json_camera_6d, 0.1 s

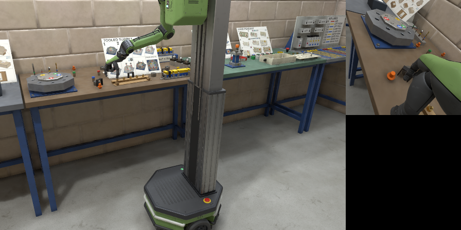R -396 -255 1820, -8 93 35, -93 -19 30, 42, tips 15 7 124, 15 86 125, 6 43 74, -10 40 66. Base. Camera 1472, 3 -91 -41
{"arm": {"position": [-0.396, -0.255, 1.820], "rotation": [-0.346, 0.305, -0.887, -0.935, -0.192, 0.298], "gripper": 0.042, "thumb": [0.015, 0.007, 0.124], "index": [0.015, 0.086, 0.125], "middle": [0.006, 0.043, 0.074], "ring": [-0.010, 0.040, 0.066]}, "base": [0.000, 0.000, 0.000]}

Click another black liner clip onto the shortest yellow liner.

{"arm": {"position": [-0.395, -0.256, 1.820], "rotation": [-0.346, 0.303, -0.888, -0.935, -0.193, 0.298], "gripper": 0.042, "thumb": [0.015, 0.008, 0.124], "index": [0.015, 0.086, 0.125], "middle": [0.006, 0.043, 0.074], "ring": [-0.010, 0.040, 0.066]}, "base": [0.012, 0.000, 0.072]}
